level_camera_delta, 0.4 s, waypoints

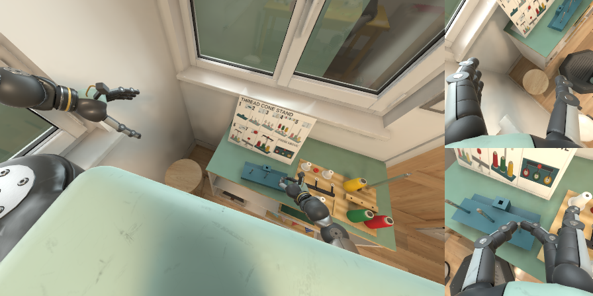R 320 725 246, -6 67 74, 100 -2 9, 3, tips 0 -11 145, 23 85 143, 0 10 146, -23 81 144. L -301 373 355, 52 75 41, 20 36 -91, 126, tips 0 76 145, 23 -74 147, 0 -74 147, -23 -74 147. Base. Camera 837, 0 86 51, 100 0 0

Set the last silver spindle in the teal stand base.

R500510500500500500497t500506497i500505497m500491496r500500500 L500500500500500500500 B500500500
